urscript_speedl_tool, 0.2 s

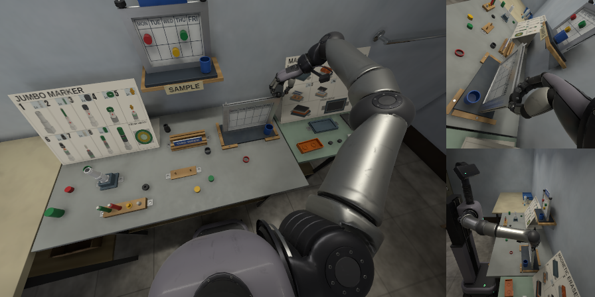R 226 403 501, 0 100 0, -99 0 13, 19, tips 13 24 104, 19 56 104, 5 56 105, -8 34 52. Base. Head -12 59. Camera 1409, 0 86 52, 100 0 0

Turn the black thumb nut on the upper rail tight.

speedl(in_tool([0.001, 0.000, 0.003, -0.01, 0.01, 0.52]), a=5)
rq_move(242)
set_thumb([0.001, 0.013, -0.005])
set_index([0.000, -0.012, -0.001])
set_middle([0.000, -0.006, -0.001])
set_ring([0.000, 0.000, -0.008])
set_base([0.000, 0.000, 0.00])
set_head([0.00, 0.00])
